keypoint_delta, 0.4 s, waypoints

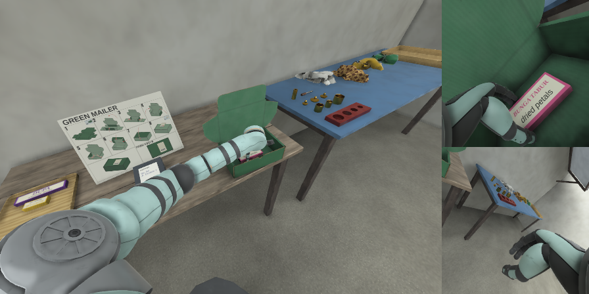R 484 403 73, 8 99 12, 56 -14 82, 22, tips 13 22 104, 18 57 105, 4 57 105. L 64 553 531, 0 100 0, 40 0 -92, 65, tips 13 -1 105, 17 -78 106, 3 -78 105. Base. Head 31 36. Camera 1357, -5 68 73, 100 8 0

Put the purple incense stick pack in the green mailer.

R500500500t500500500i500499500m500500500 L499405479497501495498500505t500500500i500500500m500500500 B500500500
